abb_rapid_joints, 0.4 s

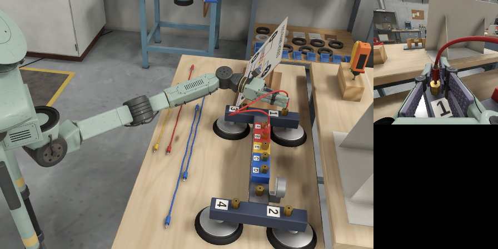R joints -19 82 50 31 53 52 72, 1074 -114 159, 57 -82 -7, -82 -57 1, 13. Torso joints 540. Base. Camera 208 -1067 1023, 34 70 -62, 90 -43 1
MoveAbsJ [-18.8,81.6,50.4,30.7,53.3,52.2,71.8], vmax, fine, tool0;
g_MoveTo 13.4;
Set_torso [539.5];
Set_base [0.0,0.0,0.0];

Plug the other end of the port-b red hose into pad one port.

MoveAbsJ [-18.5,81.0,50.3,30.3,53.3,52.2,72.8], vmax, fine, tool0;
g_MoveTo 0.0;
